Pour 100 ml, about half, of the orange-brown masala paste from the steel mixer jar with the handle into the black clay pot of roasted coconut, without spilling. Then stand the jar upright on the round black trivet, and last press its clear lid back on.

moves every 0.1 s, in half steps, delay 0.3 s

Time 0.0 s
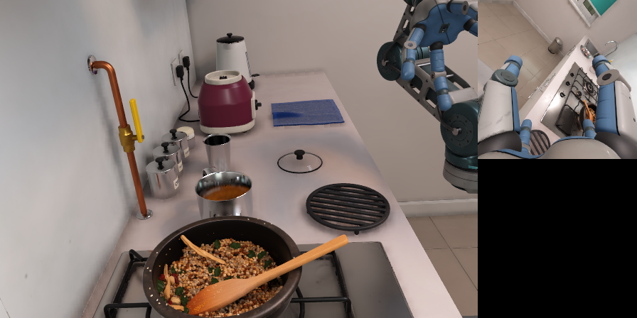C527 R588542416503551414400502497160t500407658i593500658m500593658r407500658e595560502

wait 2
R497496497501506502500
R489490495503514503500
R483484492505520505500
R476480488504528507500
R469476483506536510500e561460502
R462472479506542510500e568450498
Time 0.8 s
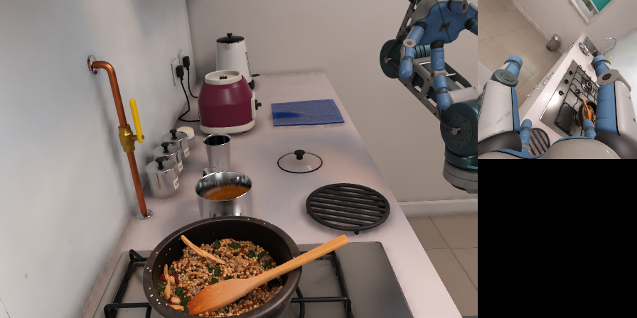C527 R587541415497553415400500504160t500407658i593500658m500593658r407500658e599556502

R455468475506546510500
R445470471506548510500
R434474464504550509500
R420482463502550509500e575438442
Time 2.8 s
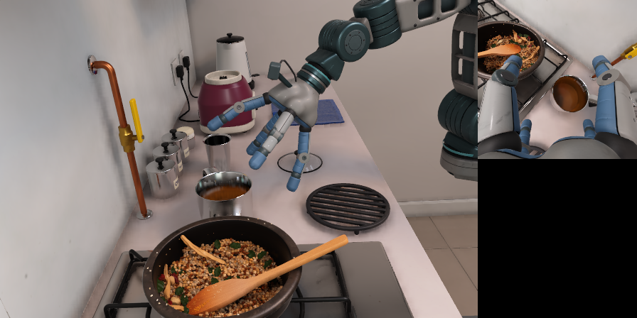C527 R497582421434570472502538592160t500407658i593500658m500593658r407500658e607518455

R495514513493506496500
hold
hold
hold
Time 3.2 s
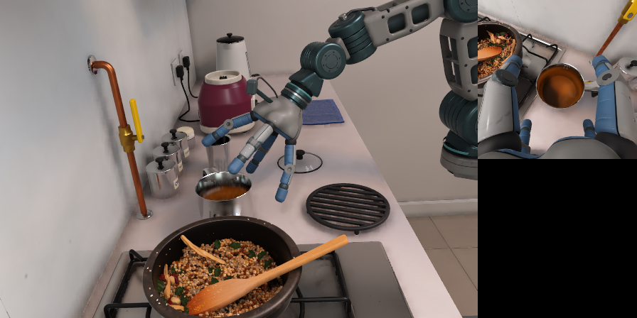C527 R494590429436571470515550585160t500407658i593500658m500593658r407500658e602519457

R486514497
R473530494
R458544486
R453550481
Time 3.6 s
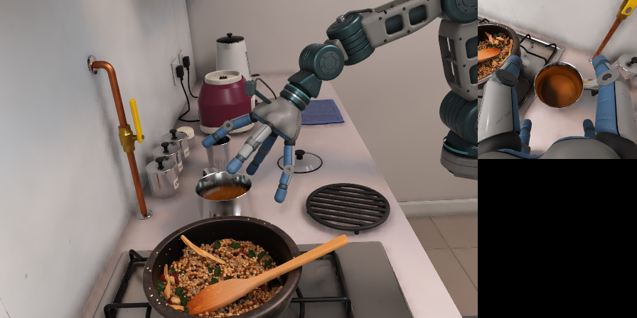C527 R493591429436571470516550585160t500407658i593500658m500593658r407500658e600520457

R452552478
R455548481500502502500
R467538484
R476526488
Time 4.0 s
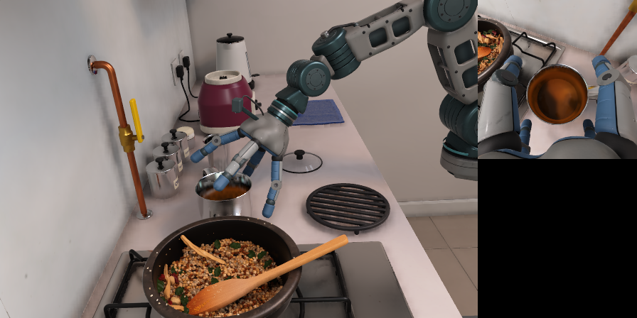C527 R484601426436571470516550585160t500407658i593500658m500593658r407500658e588525454

R487514495
hold
hold
hold
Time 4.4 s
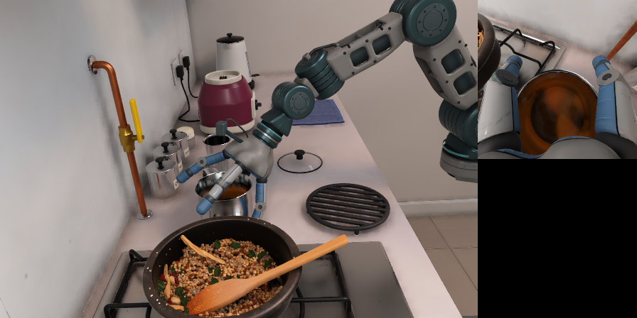C527 R477608422436571470516550585160t500407658i593500658m500593658r407500658e582528452

Rt500506500i494500500m500494500r506500500
Rt500512500i488500500m500488500r512500500
Rt500511500i489500500m500489500r511500500
Rt500511499i489500499m500489499r511500499
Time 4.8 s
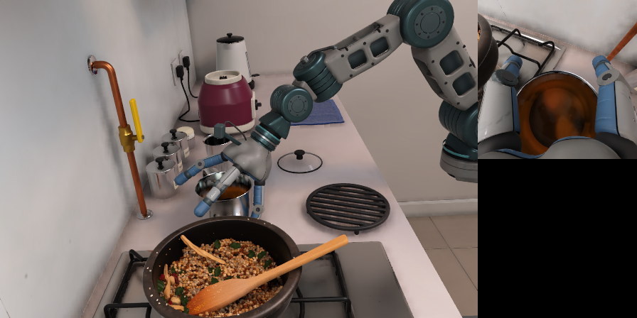C527 R477608423436571470516550585160t500408658i592500658m500592658r408500658e582528452

Rt500511500i489500500m500498500r497500500
Rt500511500i489500500m500503500r496500500
Rt500512500i488500500
Rt500511500i489500500
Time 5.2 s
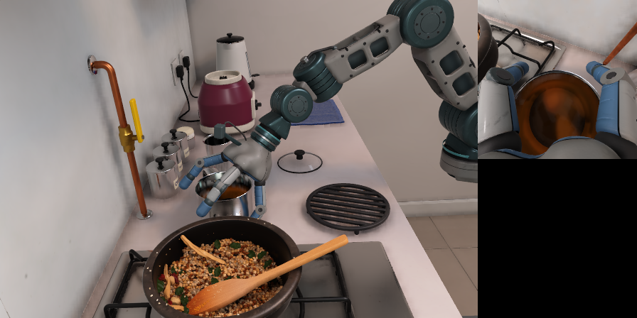C527 R477609423436571470516550585138t500424657i577500658m500582657r417500657e582529452

Rt500512500i489500500
Rt500501500i489500500
Rt500500499i500500499m500499501r501500501
Rt500513498i482500498m500478503r523500504
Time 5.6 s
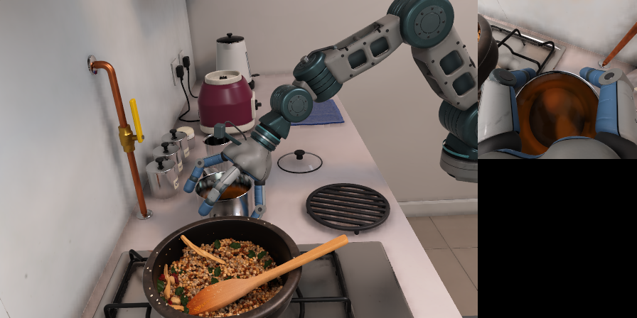C527 R477608422436570470516550585128t500438658i564500658m500585657r413500657e582528452

Rt500528496i463500493m500455502r545500503
Rt500536491i449500484m500440495r560500496
R502498500500500500500t500534492i451500485
R502484500t500532493m500441495r558500496
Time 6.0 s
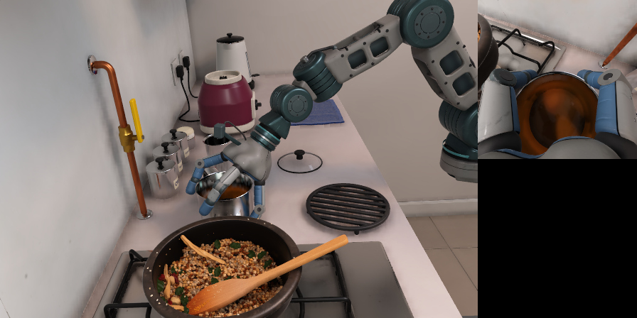C527 R477608422436571471516550585120t500441656i558500657m500581658r418500658e582528452

R504468501
R511450505i454500486m500442495
R522442509
R522450509
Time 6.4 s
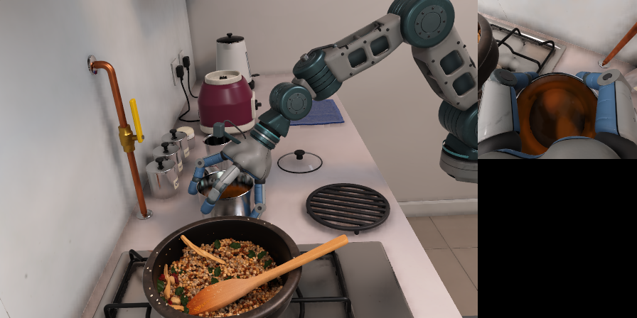C527 R477606423436571471516550585117t500444655i556500656m500580658r419500658e583528452

R517464508
R509482504
hold
R500496498
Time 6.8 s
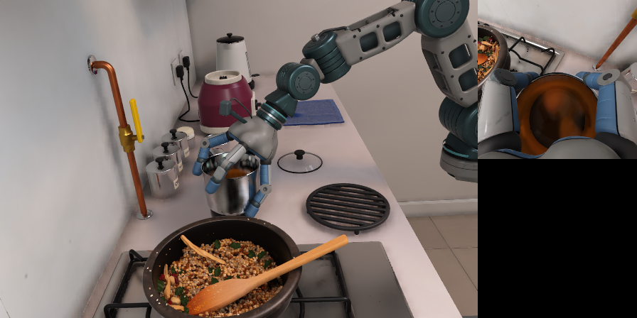C527 R481596425436571470516550585117t500444655i556500656m500580658r419500658e590524453

hold
hold
hold
R501478496504498501500i454501486m499443495r557501496
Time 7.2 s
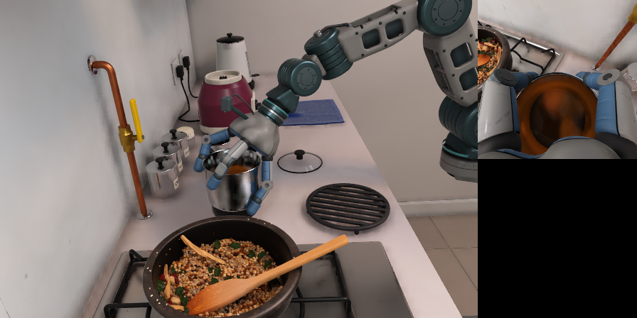C527 R481596425436571470516550585117t500444655i556500656m500580658r419500658e590524453

R500456490505496503500i454501486m499443495r557501496
R498432483507494504500i454501486m499443495r557501496
R494418480509490506500t500530494i454501486m499443495r557501496
R490408471512486509500i454501486m498442495r556501496
R489410460518482512500i454501486m498442495r556501496
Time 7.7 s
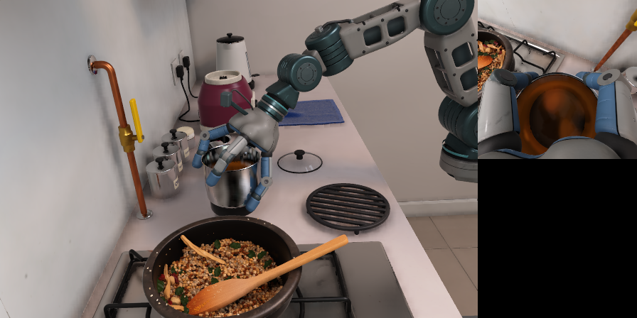C527 R481590423435570471513549586117t500444655i556500656m500580658r419500658e592522452

R485430451521480517500i454501486m498443495r556501496
R484456447521478517500i454501487m498443496r556502497
R484478447521476517500i454501487m498443496r556502497
R484490447521476517500i454501487m498443495r556502497
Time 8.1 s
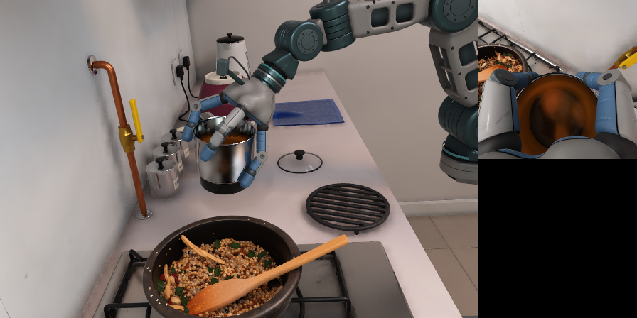C527 R479572416433568470499540592117t500444656i556500656m500580658r419500658e593522448

R484494447522478520500t500535491i449500482m500438491r562500492
R484498447523478518500
R486498445521478517500
R485498449521478517500
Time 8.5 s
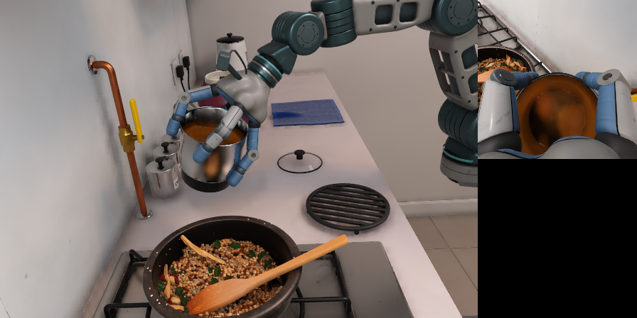C527 R475568404430564468478524595117t500444655i556500656m500580658r419500658e590523443

R487498452521478517500
R486498454519478517500
R486500454519480515500
R488500456519482515500
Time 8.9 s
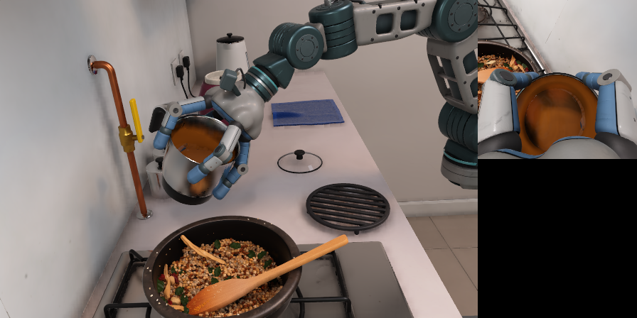C527 R471568392427559465460504592116t500445655i556500656m500580658r419500658e586525437

R489498458517482514500
R490498463516484512500
R492498473512488509500
R496500481509490506500
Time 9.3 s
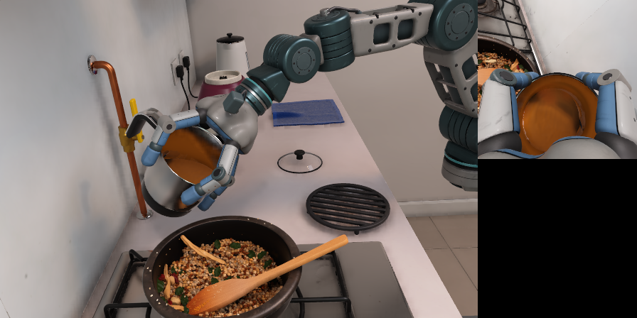C527 R468569382426556462447487584116t500445655i555500656m500580658r419500658e583527433

R498496491
R500496500501500502500
hold
hold
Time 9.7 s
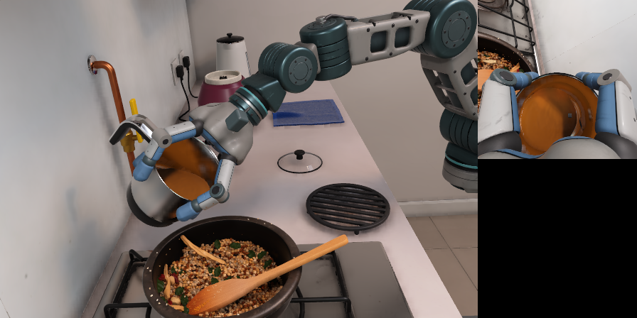C527 R466569376426554459441477577116t500445655i555500656m500580658r419500658e580529430

hold
R502496500502500500500
hold
hold
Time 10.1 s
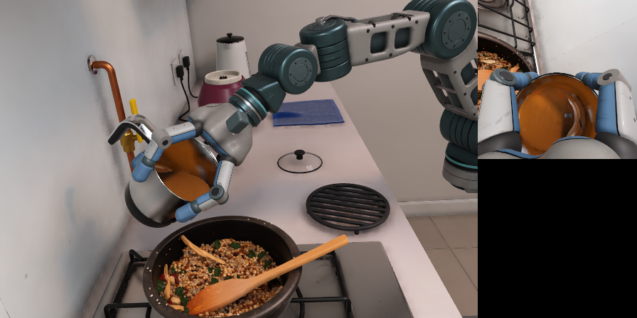C527 R466569376426554460441477578116t500445655i555500656m500580658r419500658e581529430

hold
hold
hold
hold
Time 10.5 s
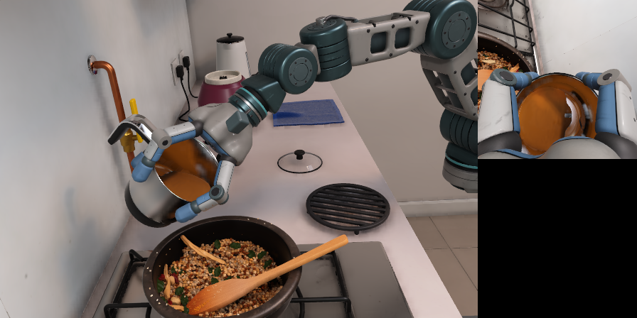C527 R466569376426554460441477578116t500445655i555500656m500580658r419500658e581529430

hold
hold
hold
R502498500503500505500
